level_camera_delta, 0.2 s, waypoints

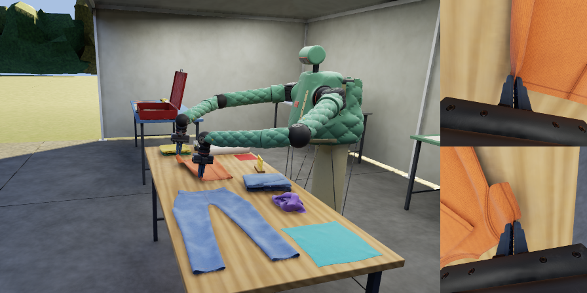R -251 563 1968, -12 99 -3, -95 -12 -30, 4. L -93 611 1687, -12 99 -3, 95 12 30, 4. Base. Camera 644, 1 25 97, 100 -3 0

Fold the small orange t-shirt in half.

R516487505498500506502 L503496502498500506502 B500500500
